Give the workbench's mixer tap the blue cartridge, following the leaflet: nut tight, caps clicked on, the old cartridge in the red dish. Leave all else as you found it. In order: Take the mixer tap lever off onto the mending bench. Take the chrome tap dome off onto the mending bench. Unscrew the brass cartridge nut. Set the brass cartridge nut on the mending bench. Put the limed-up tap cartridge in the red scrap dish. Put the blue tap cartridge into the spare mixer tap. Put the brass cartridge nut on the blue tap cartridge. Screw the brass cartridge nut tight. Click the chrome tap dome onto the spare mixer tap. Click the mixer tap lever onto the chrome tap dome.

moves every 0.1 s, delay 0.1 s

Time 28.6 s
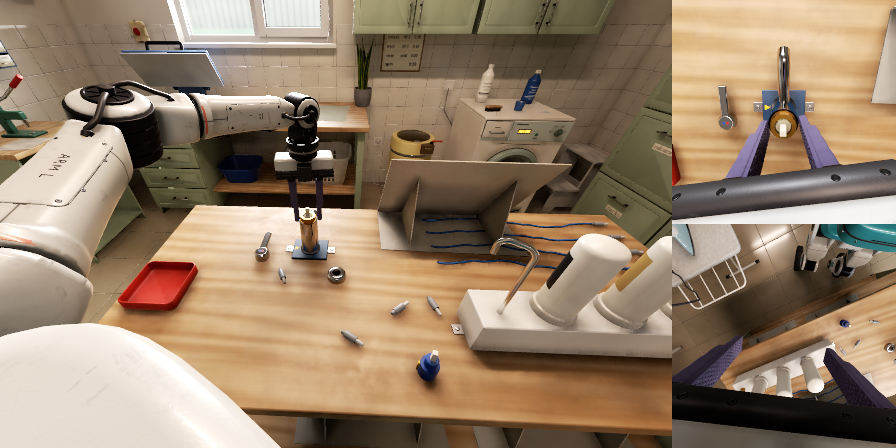C538 R603517261500600500418500557128e595481193 L479605387500600500600500502047e429528333 E535538

L500500500500552500500
L500500500500552500500e500499500
L500500500500552500500
L501500500500552500500
L500501500499552500500
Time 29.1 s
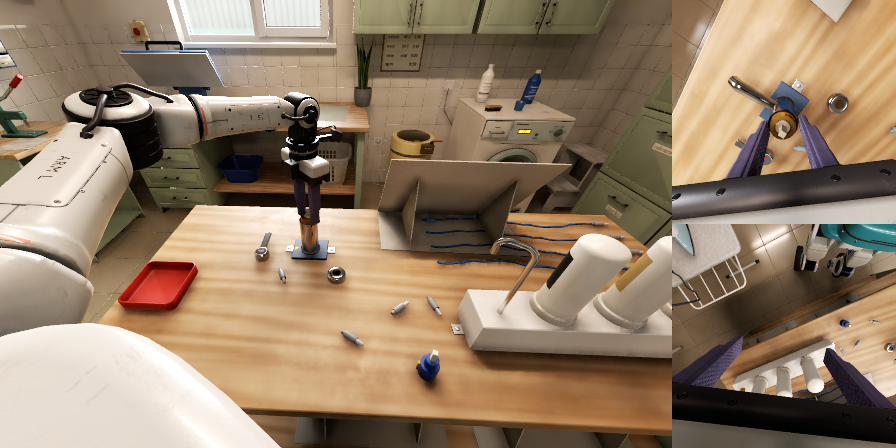C538 R603517261500600500418500557128e595481193 L479605387500600500557501418047e428529333 E535538

L500500501499552500500
L500500501500552500500
L500500500500552500500
L499500499500552500500e499499500
L500500500500552500500
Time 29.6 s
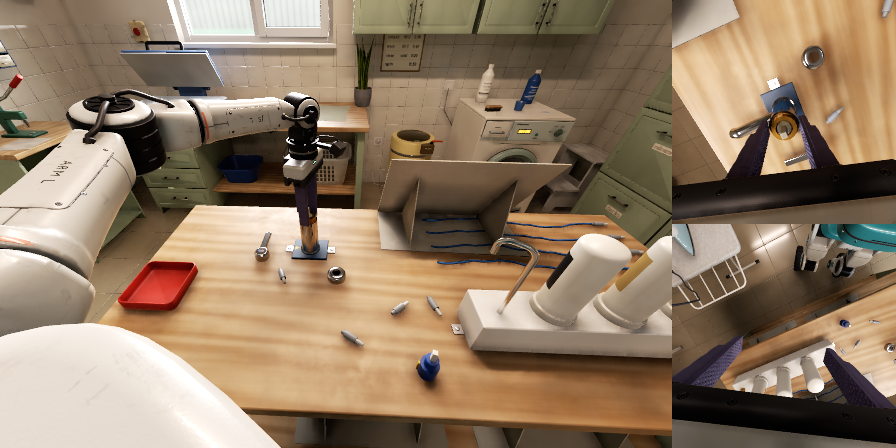C538 R603517261500600500418500557128e595481193 L479605387500600500463500407047e428531333 E535538

L500500500500552500500
L500500500500548500500
L500500500500530500500
L500500500500511500500
hold
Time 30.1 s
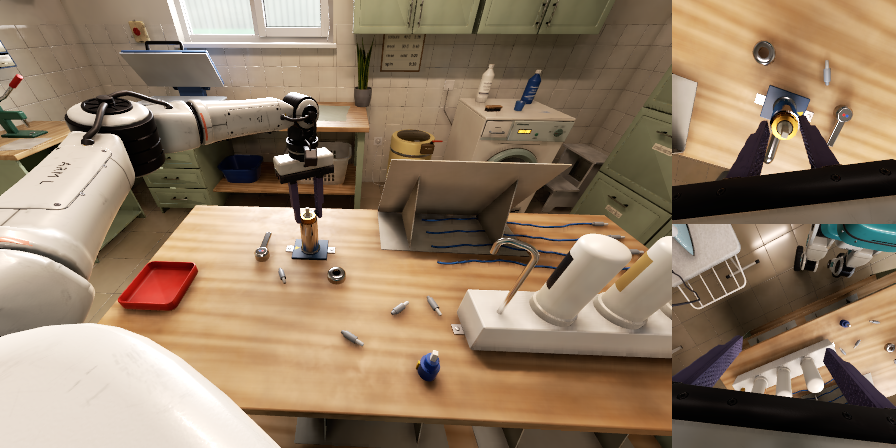C538 R603517261500600500418500557128e595481193 L479605387500600500409500458047e428532333 E535538

L500500500500500500480
hold
hold
hold
hold
hold
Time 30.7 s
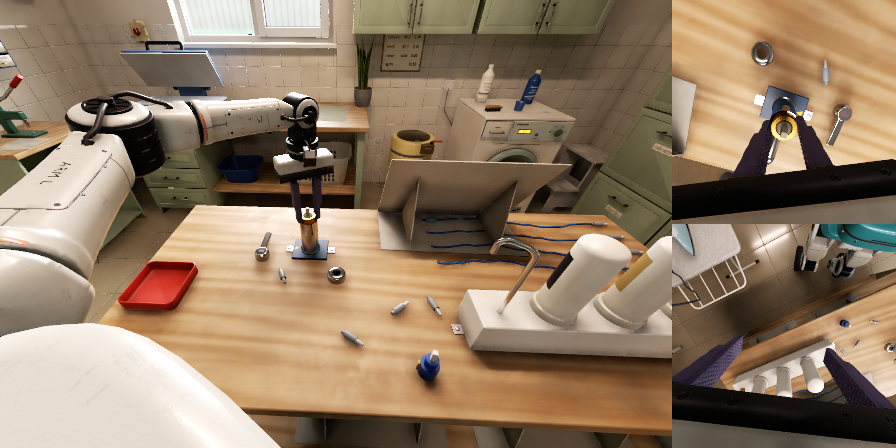C538 R603517261500600500418500557128e595481193 L479605387500600500409500458038e428532333 E535538

L501500501500496500500
L501500501500478500500
L501500500500459500500
L500500500500449500500e501496500
L500500500500447500500
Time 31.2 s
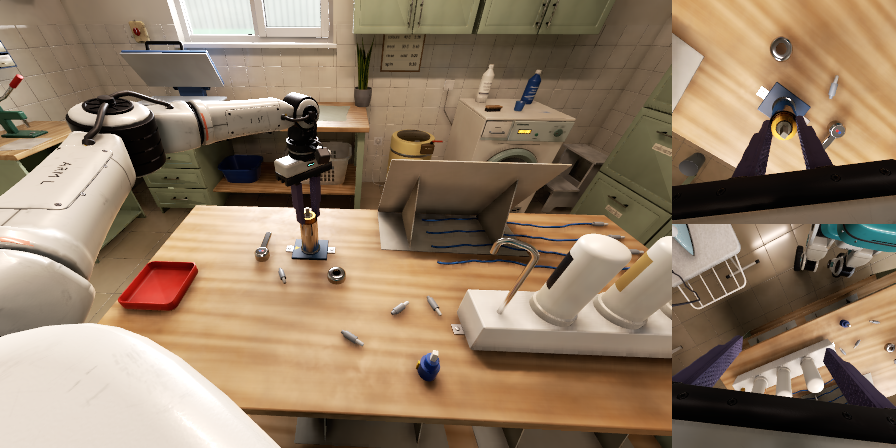C538 R603517261500600500418500557128e595481193 L479605387500600500434500425038e428532333 E535538

L500500500500448500500
L500500500500448500500
L500500500500448500500
L500500499500448500500e500495499
L500500499500448500500
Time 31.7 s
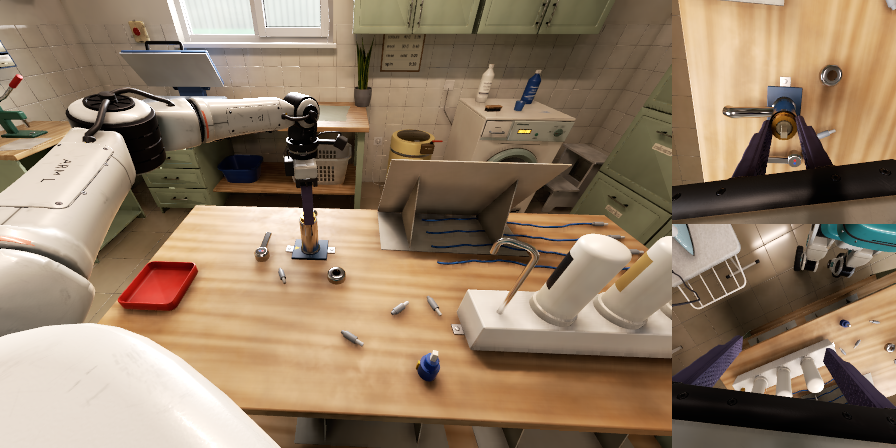C538 R603517261500600500418500557128e595481193 L479605388500600500526500403038e428531333 E535538

L500500499500448500500
L500500499500448500500
L500500498500448500500
L500500498500448500500
L501500498500448500500
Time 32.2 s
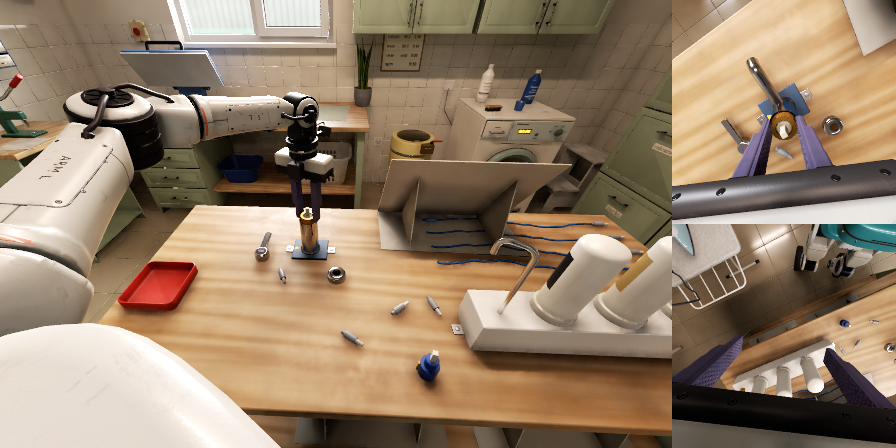C538 R603517261500600500418500557128e595481193 L479605388500600500595500468038e429529333 E535538

L501500498500448500500e500496499
L501500498500448500500
L501500498500448500500
L502501498500448500500
L502501498500448500500e503495500
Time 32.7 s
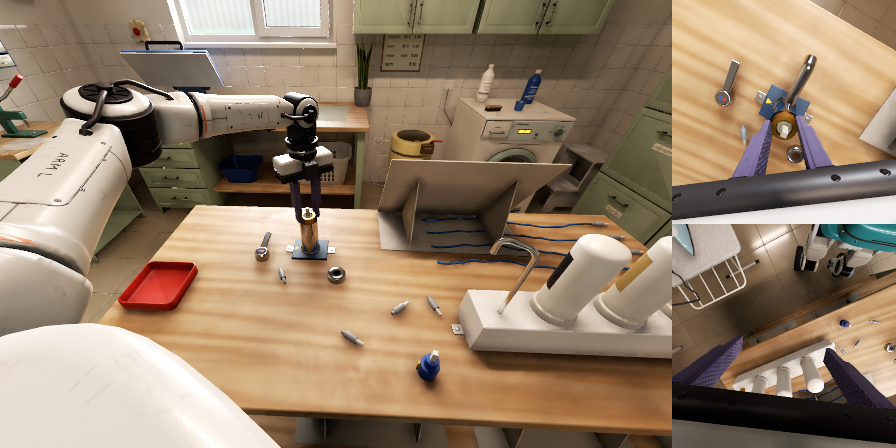C538 R603517261500600500418500557128e595481193 L479605388500600500579500561038e429528332 E535538

L502501498500448499500
L502501498500448499500
L502501499500448499500
L503501499500448499500
L503501499500452499500
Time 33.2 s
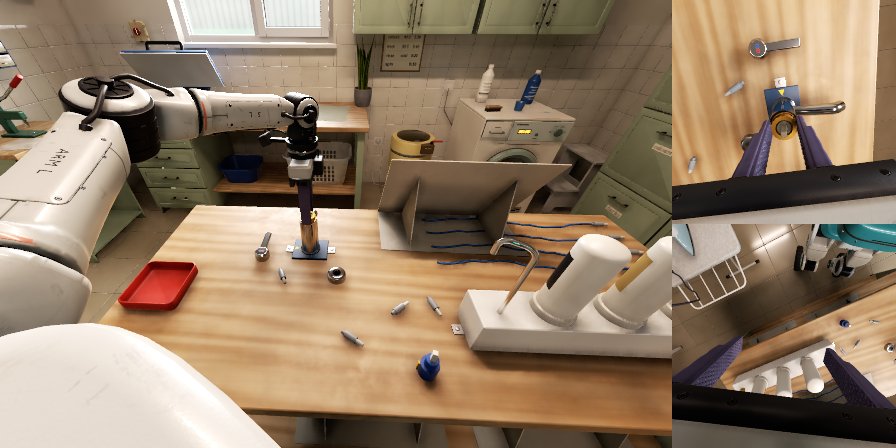C538 R603517261500600500418500557128e595481193 L479605388499600500493500600038e429526332 E535538

L503501499500470499500
hold
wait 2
L500500500500500500500
hold
hold
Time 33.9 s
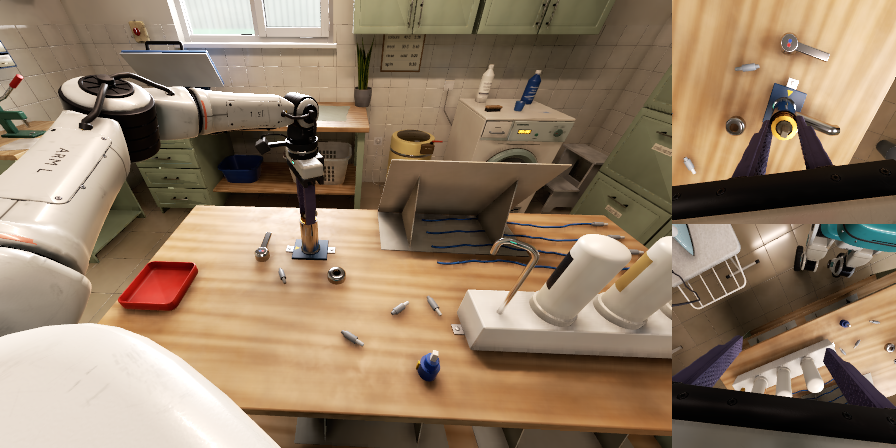C538 R603517261500600500418500557128e595481193 L479605387499600500457500591038e429526332 E535538

hold
L501500500500500500510
L501500500500500500509
hold
hold
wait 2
